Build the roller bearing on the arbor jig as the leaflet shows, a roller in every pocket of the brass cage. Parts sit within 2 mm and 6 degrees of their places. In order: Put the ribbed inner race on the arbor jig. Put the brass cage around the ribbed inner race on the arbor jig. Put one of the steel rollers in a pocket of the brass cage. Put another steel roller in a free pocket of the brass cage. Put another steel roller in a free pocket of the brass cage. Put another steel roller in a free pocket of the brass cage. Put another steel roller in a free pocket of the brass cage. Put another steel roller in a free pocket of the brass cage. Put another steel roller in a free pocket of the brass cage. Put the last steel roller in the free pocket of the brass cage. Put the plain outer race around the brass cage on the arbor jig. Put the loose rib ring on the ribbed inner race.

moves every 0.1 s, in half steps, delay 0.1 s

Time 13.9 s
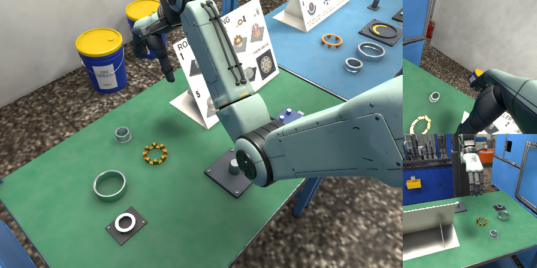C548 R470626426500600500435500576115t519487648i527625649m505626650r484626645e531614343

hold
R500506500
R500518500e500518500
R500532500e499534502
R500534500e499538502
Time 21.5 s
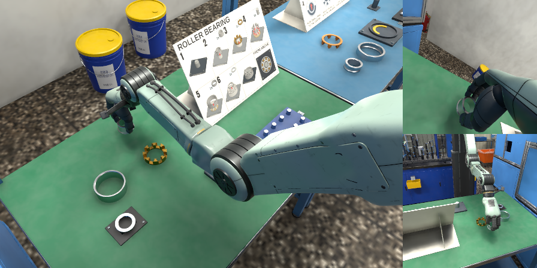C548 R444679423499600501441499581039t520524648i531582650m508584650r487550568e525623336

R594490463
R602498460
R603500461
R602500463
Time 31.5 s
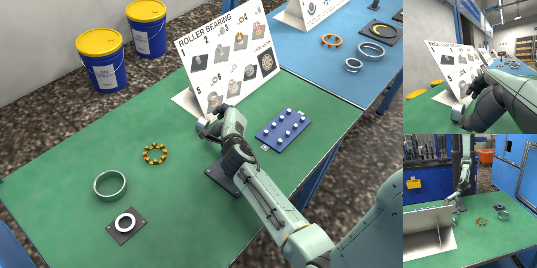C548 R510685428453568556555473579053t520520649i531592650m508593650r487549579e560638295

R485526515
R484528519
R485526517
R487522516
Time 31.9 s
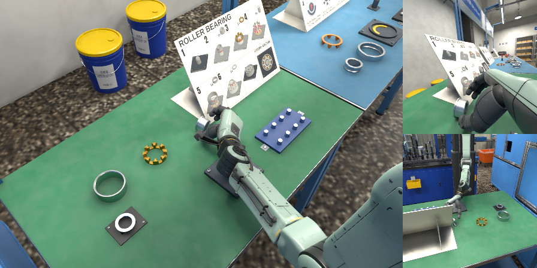C548 R507691431453568556555473579053t520520649i531592650m508593650r487549579e558638301

R491516513
R493510510
R496506503
hold
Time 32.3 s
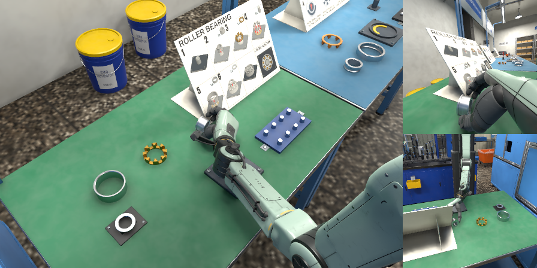C548 R505694434453568556555473579053t520520649i531592650m508593650r487549579e555637305

Ri500501500
hold
Rt500502500i500499500m500498500
Rt500505500i500496500m500495500
Rm500495500
Rt500505500i500496500m500495500
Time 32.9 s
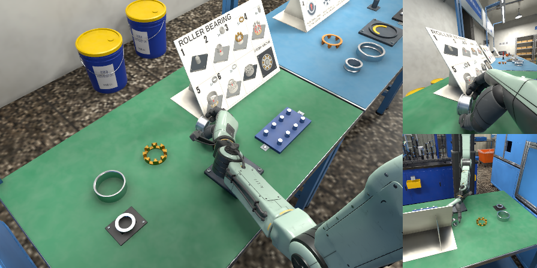C548 R505695434453568556555473579048t520523649i531590650m508589650r487549579e555637305

Rt500504500i500496500m500495500
Rt500499500i500496500m500498500
Ri500496500m500500499
Rt500504499i499500500m500497499
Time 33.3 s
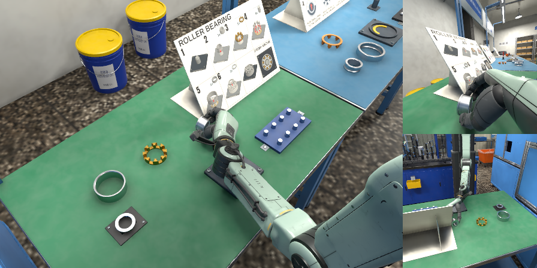C548 R505695434453568556555473579044t520523649i531586650m508587650r487549579e555637305

Rt501512498i499498499m500495498r500500498
Rt501518497i499495499m500492498r500500496
Rt501517497i500493499m500491498
Rr500500497
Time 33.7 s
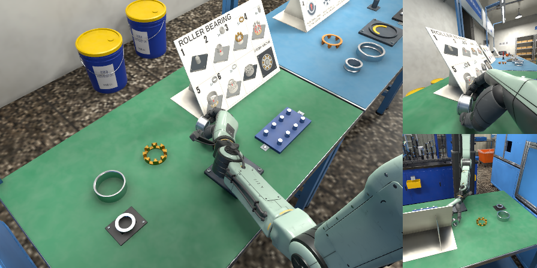C548 R505695434453568556555473579041t520526648i530586650m508586650r487549577e555637305

Ri499493499r500500497
Rr500500497
Rr500500497
Rr500501497
hold
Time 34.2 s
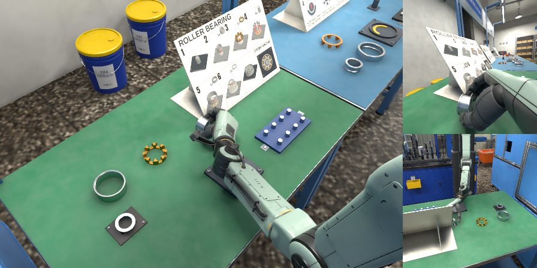C548 R505695434453568556555473579040t520526648i530586650m508586650r487549572e555637305

Rr500501497
R500498500
R501488494
R504476488501500498500r500501498
R505470487497500489500
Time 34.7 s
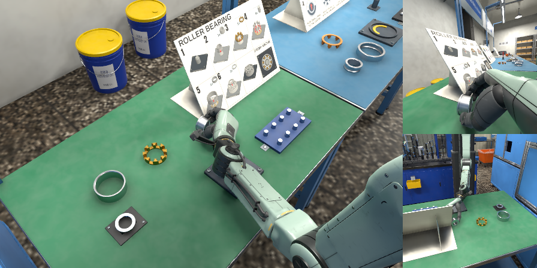C548 R505693433453568556555473579040t520526649i530585650m508586650r487550569e556637304

R503470486490498479500
R500468487488496476500
R503468486486496470500
R505468482483496467500
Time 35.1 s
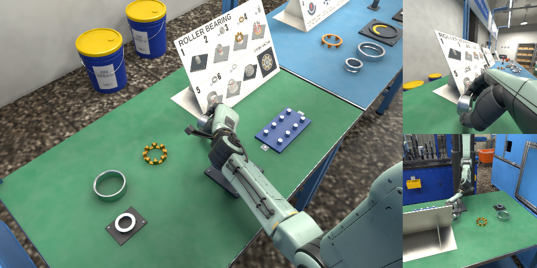C548 R506687430464579550549470582040t520526649i530585650m508586650r487551567e557638301

R503468481483494467500
R506470480485494468500
R507472479483496467500
R507476479483496467500
